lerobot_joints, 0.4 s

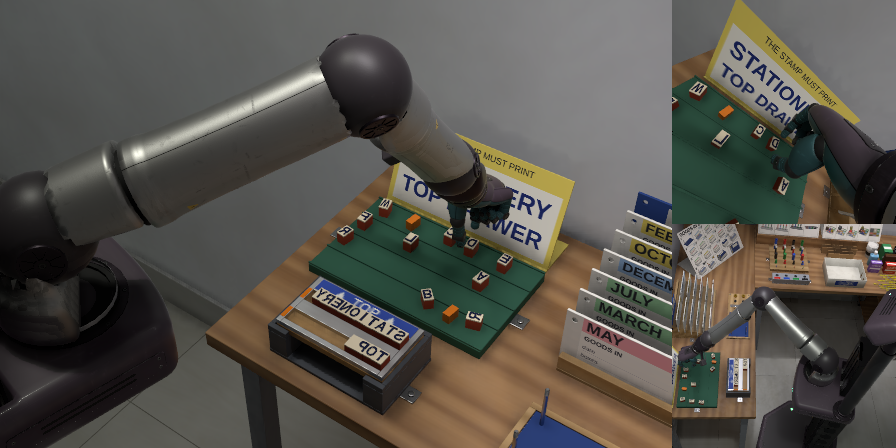R joints 27 71 30 80 -65 5 22, 677 -17 57, -1 0 -100, 95 31 -1, 18, tips 15 24 124, 15 70 125, 6 43 74, -10 40 66, -21 39 60. Torso joints 818. Base. Camera -167 -778 1087, 46 59 -67, 77 -63 -3
{"j1.pos": 26.6, "j2.pos": 71.1, "j3.pos": 29.6, "j4.pos": 79.7, "j5.pos": -64.8, "j6.pos": 4.9, "j7.pos": 22.0, "grip.pos": 18, "thumb_x.pos": 15.1, "thumb_y.pos": 23.9, "thumb_z.pos": 124.1, "index_x.pos": 15.2, "index_y.pos": 69.9, "index_z.pos": 125.4, "middle_x.pos": 6.5, "middle_y.pos": 43.2, "middle_z.pos": 74.2, "ring_x.pos": -9.5, "ring_y.pos": 40.1, "ring_z.pos": 65.7, "little_x.pos": -21.4, "little_y.pos": 38.8, "little_z.pos": 59.5, "t1.pos": 818.1, "forward.pos": 0.0, "left.pos": 0.0, "turn_left.pos": 0.0}

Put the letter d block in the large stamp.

{"j1.pos": 25.9, "j2.pos": 74.1, "j3.pos": 30.0, "j4.pos": 76.2, "j5.pos": -65.0, "j6.pos": 5.1, "j7.pos": 20.9, "grip.pos": 18, "thumb_x.pos": 15.3, "thumb_y.pos": 23.8, "thumb_z.pos": 124.2, "index_x.pos": 15.1, "index_y.pos": 70.2, "index_z.pos": 125.4, "middle_x.pos": 6.5, "middle_y.pos": 43.3, "middle_z.pos": 74.1, "ring_x.pos": -9.5, "ring_y.pos": 40.1, "ring_z.pos": 65.8, "little_x.pos": -21.2, "little_y.pos": 38.9, "little_z.pos": 59.0, "t1.pos": 818.2, "forward.pos": 0.0, "left.pos": 0.1, "turn_left.pos": 0.0}
